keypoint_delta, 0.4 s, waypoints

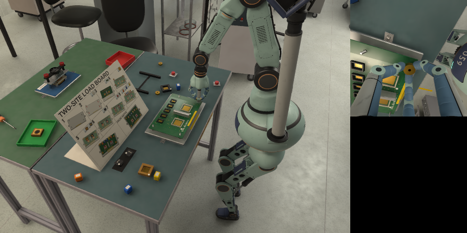R 126 929 1127, 0 100 0, 83 0 -56, 19, tips 0 -16 145, 17 10 146, -14 8 145. Base. Camera 987, 0 68 73, 100 -1 0

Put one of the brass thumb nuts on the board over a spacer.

R500510500512499492488499508t501520489i470484479m525488484
